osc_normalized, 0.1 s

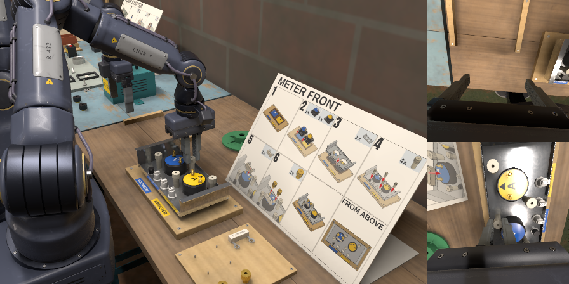R 411 -24 80, 0 0 -100, -100 -1 0, 16. L 335 238 151, 1 0 -100, 1 -100 0, 110. Base. Camera 15 -777 595, 45 74 -49, 85 -52 0

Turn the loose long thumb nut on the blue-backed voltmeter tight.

[-0.001, -0.003, 0.000, -0.004, -0.006, -0.299, 1.00, 0.000, 0.000, 0.000, 0.000, 0.000, 0.000, -1.00, 0.000, 0.000, 0.000]
